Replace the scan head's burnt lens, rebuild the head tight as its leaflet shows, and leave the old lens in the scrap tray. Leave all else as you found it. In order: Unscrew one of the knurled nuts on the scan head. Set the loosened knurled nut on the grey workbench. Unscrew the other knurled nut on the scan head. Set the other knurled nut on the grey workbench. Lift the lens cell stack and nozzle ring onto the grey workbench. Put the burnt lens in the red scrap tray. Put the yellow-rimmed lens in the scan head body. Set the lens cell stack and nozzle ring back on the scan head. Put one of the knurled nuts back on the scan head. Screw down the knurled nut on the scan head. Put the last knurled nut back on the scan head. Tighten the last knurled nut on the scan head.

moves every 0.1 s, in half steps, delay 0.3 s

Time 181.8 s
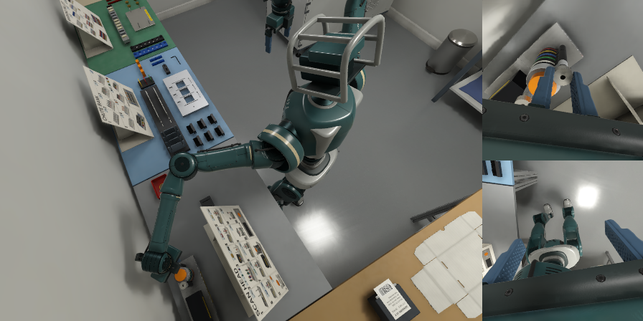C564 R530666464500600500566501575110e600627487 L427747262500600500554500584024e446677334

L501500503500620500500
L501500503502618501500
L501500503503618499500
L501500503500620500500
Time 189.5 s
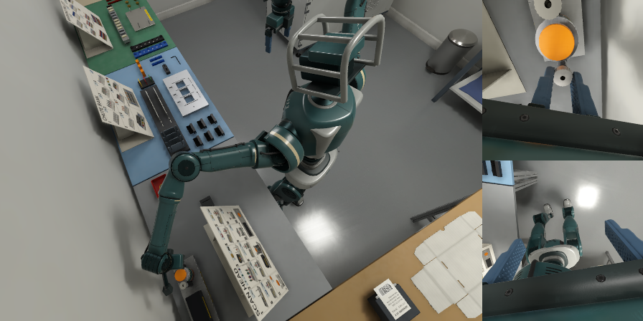C564 R530666464499600500566501575110e600627487 L427747262500600500402500483026e451662327

L500500500498382499500
L500500500500382500500
L501500498500382500500
L501500498500382500500
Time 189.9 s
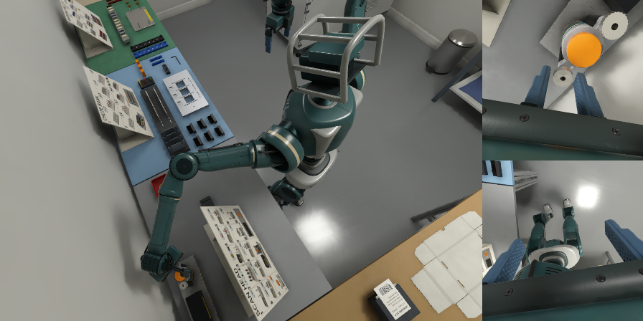C564 R530666464499600500566501575110e600627487 L427747262500600500452500412034e449667330

L500500500498380499500
L500500500498382499500
L500500500500382500500
L500500500500380500500
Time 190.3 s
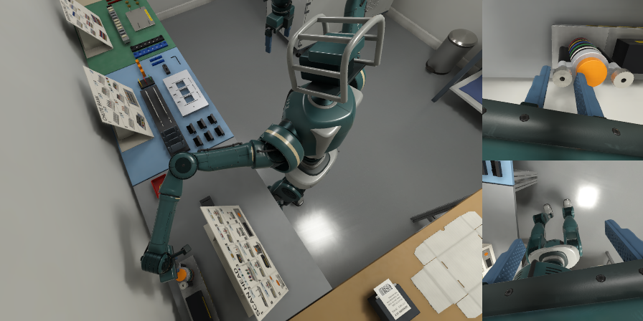C564 R530666464499600500566501575110e600627487 L427747262500600500538500408034e448671331

L500500500500382500500
L500500500500382500500
L499500502500382500500
L500500500500382500500
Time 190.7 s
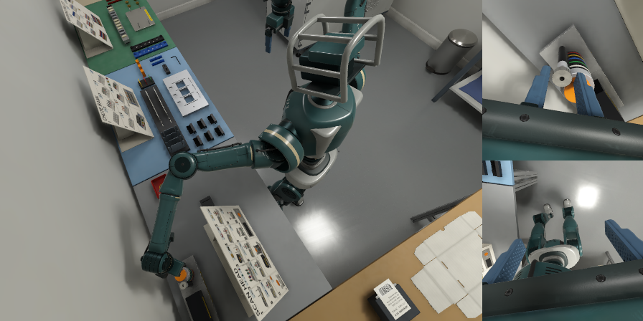C564 R530666464499600500566501575110e600627487 L427747262500600500596500472034e447674333

L500500500500382500500
L502500501501382498500
L502500501501380498500
L500500500500380500500
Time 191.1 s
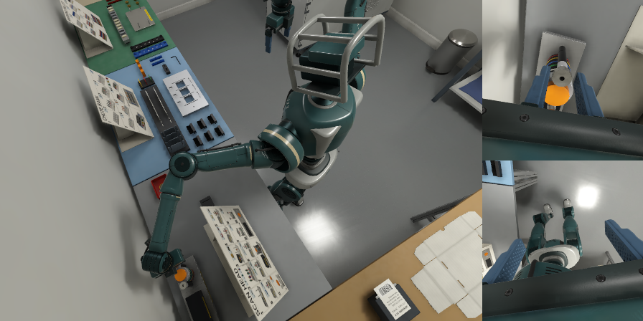C564 R530666464500600500566501575110e600627487 L427747262500600500582500558034e446676333

L500500500500382500500
L500500500500380500500
L500500500500398500481
L501500498500482500500
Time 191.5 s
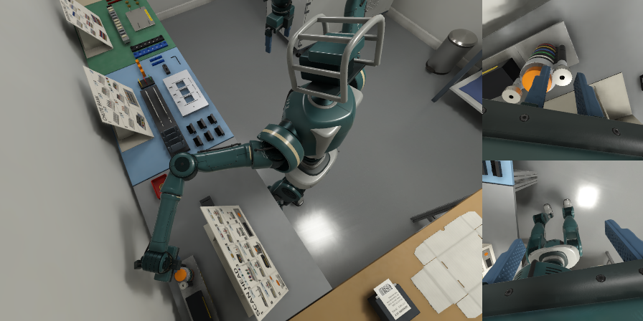C564 R530666464500600500566501575110e600627487 L427747263500600500506500600034e446678334

L501500498500570500500
L500502500500610500500
L500502500500618500500
L500502500500618500500e500498500
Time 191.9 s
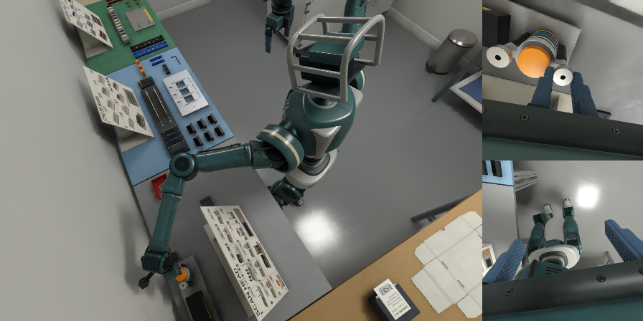C564 R530666464500600500566501575110e600627487 L427747263500600500450500587024e446680334

L499502502500620500500
L499500502500620500500
L499500502500620500500
L499500502500620500500
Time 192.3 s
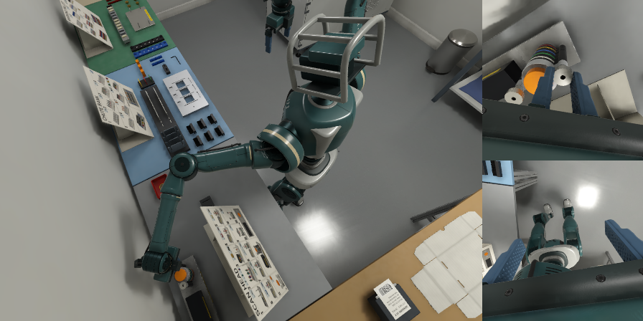C564 R530666464499600500566501575110e600627487 L427747262500600500533500594024e446678334

L501500503500618500500
L500500504500618500500
L500502504502620501500
L500502504502620501500
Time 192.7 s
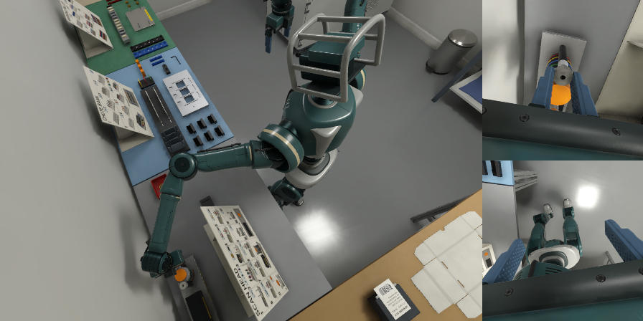C564 R530666464500600500566501575110e600627487 L427747262500600500594500533024e446676333

L503502503502618501500
L503502503503618499500
L503502503503618499500
L503502503503618499500
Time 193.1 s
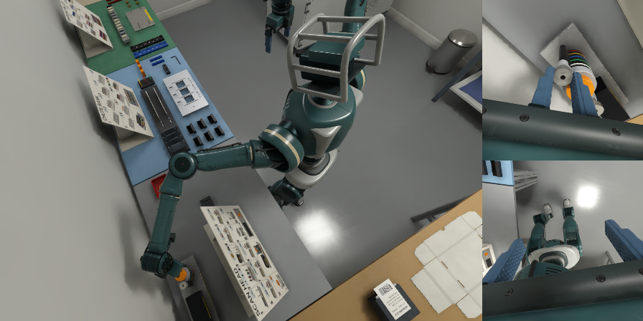C564 R530666464500600500566501575110e600627487 L427747262500600499585500447024e447673332

L504502501502620501500
L504502501502618501500
L504502501501618498500
L504502501501618498500
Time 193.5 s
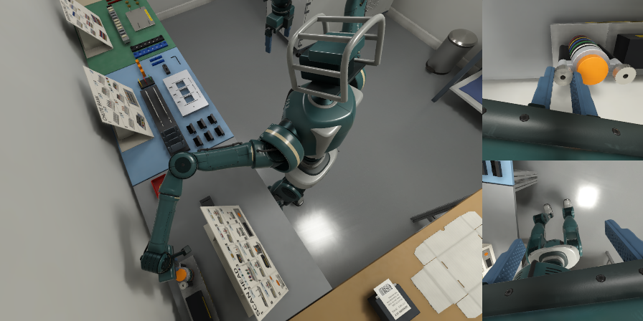C564 R530666464500600500566501575110e600627487 L427747262500600499511499401024e448670331

L503502499501620498500e508486490
L503502499503620499500
L501502498503610499500
L501502498500570500500
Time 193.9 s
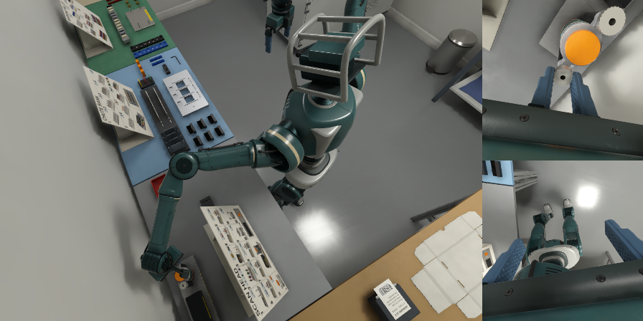C564 R530666464500600500566501575110e600627487 L427747262500600499430499429024e449665329

hold
L501502498500504500500
hold
L501502498500492500510
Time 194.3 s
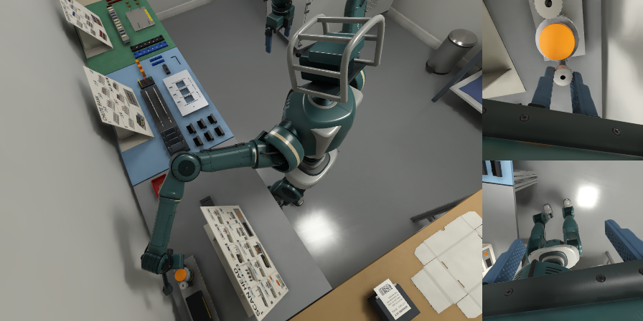C564 R530666464500600500566501575110e600627487 L427747263500600500400500495024e451662327

L501502498500450500500
L498500499500404500500
L497498501498384499500
L499498502498382499500
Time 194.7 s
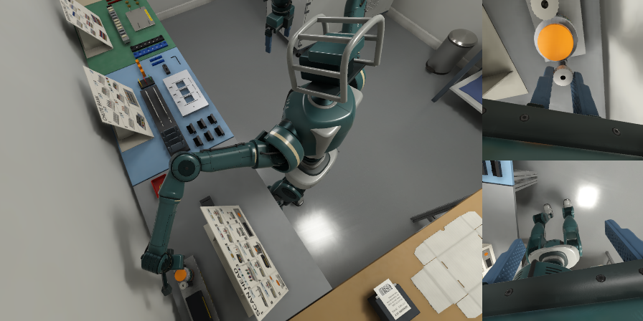C564 R530666464500600500566501575110e600627487 L427747262500600500400500495030e451662327

L500500500500382500500
L501500498500382500500
L500500500500380500500
L499500502500396500481
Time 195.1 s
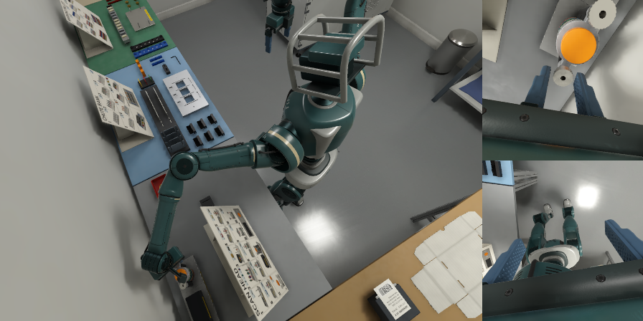C564 R530666464500600500566501575110e600627487 L427747263500600500434500425034e449666330

L500500500500480500500
L500500500500570500500
L499500502500612500500e503488497
L499500502500620500500
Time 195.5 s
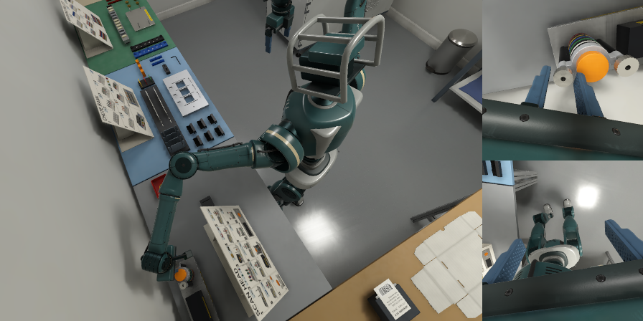C564 R530666464500600500566501575110e600627487 L427747263500600500513500401029e448670331

L499500502502622501500
L499500502502622501500
L499500502502622501500
L499500502502614501500
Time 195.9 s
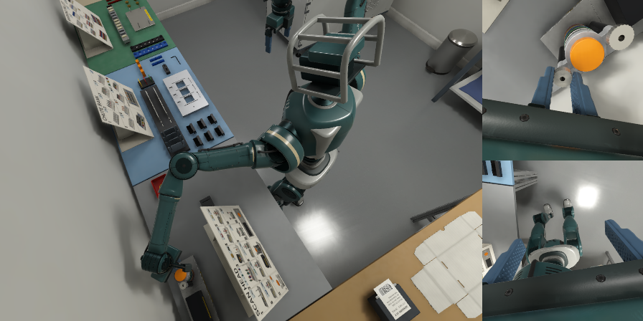C564 R530666464500600500566501575110e600627487 L427747262500600499448500415024e449668330

L500500500500480500500
hold
hold
hold
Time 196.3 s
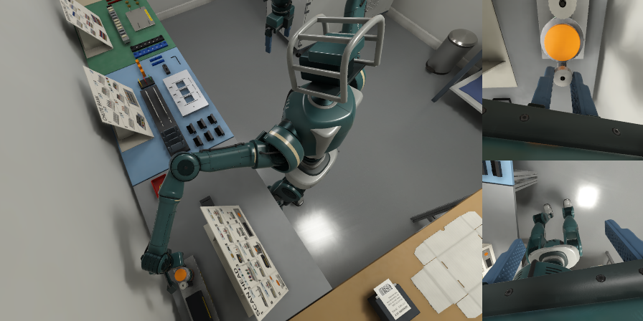C564 R530666464500600500566501575110e600627487 L427747262500600500401500485024e451663327

hold
L500500500500498500516
hold
L500498500
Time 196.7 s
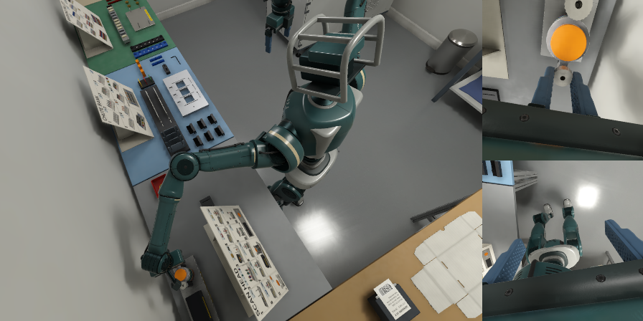C564 R530666464500600500566501575110e600627487 L427747262500600500409500458024e450664328

hold
hold
L500500500
hold
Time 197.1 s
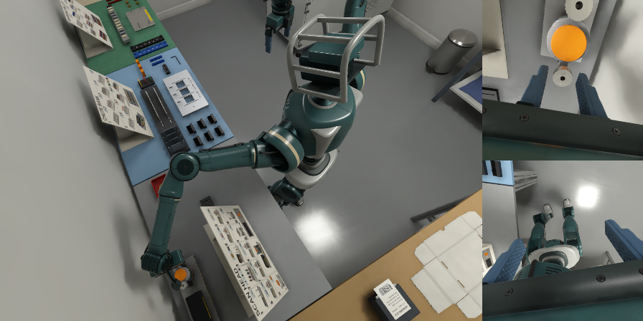C564 R530666464500600500566501575110e600627487 L427747262500600500409500458040e450664328

hold
L500480500
L501458503
L511440511
L522428521500500500540
L535430533500500500540
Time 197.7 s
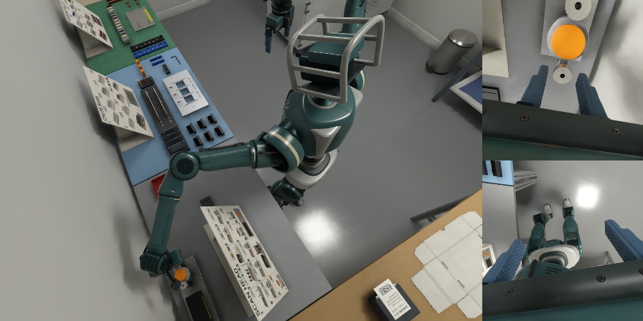C564 R530666464500600500566501575110e600627487 L427744262500600500409500457040e450663329

L547440544500500500540
L550448547500500500540
L549454546501500498540
L539466538501500498540
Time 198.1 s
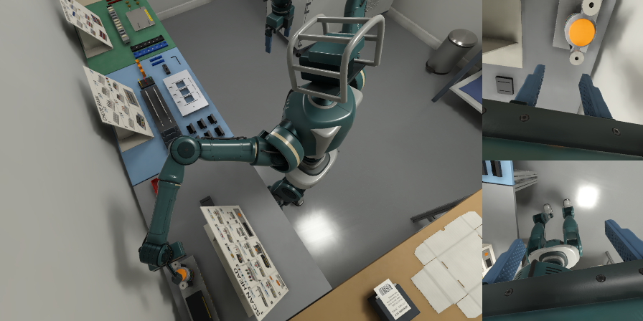C564 R530666464500600500566501575110e600627487 L433729268499600500410499457053e452655336

L527478525501500498535
L515488512
hold
hold
